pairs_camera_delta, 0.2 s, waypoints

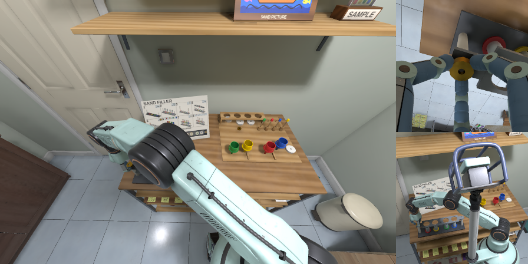R -351 165 676, -3 64 77, 97 21 -14, 23, tips 0 -20 146, 16 10 145, -18 10 145. Base. Head 0 50. Camera 768, 0 -64 -77

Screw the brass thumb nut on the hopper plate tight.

position x=+0 y=+1 z=-1 rotation rx=+0.0 ry=+1.6 rz=+1.9 grip=+2 thumb thumb_x=+0 thumb_y=-2 thumb_z=+0 index index_x=+2 index_y=+0 index_z=+0 middle middle_x=-2 middle_y=+1 middle_z=+0 | base forward=+0 left=+0 turn_left=+0.0 | head pan=-0.2 tilt=+0.0
